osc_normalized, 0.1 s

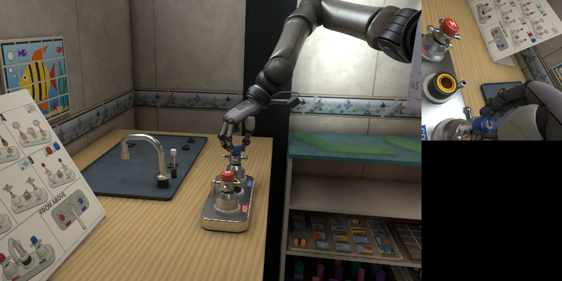R 456 -163 111, 6 0 -100, 96 26 6, 18, tips 12 24 104, 20 53 105, 4 56 105, -8 36 47. Base. Camera 626 705 396, -12 -95 -29, -99 12 1

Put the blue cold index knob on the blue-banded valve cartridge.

[0.000, 0.000, 0.000, 0.000, 0.000, 0.000, 0.66, -0.018, -0.088, 0.025, 0.006, 0.033, 0.011, 0.000, 0.055, 0.025, 0.000, 0.000, 0.000, 0.000, 0.000, 0.000]
